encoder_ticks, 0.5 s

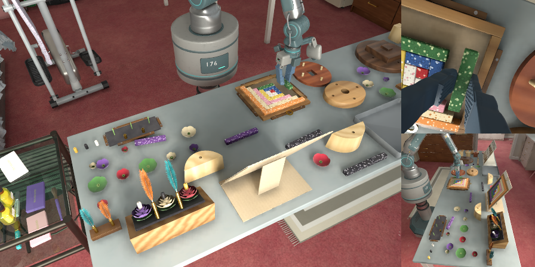R joints -31 37 117 -3 26 24, 443 223 42, 1 0 -100, -16 99 0, 19. Torso joints 161. Base. Camera 1384 -395 860, -67 15 -73, 27 96 -5
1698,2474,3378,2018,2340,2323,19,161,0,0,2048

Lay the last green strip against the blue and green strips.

1704,2511,3361,2020,2321,2322,29,161,0,0,2048
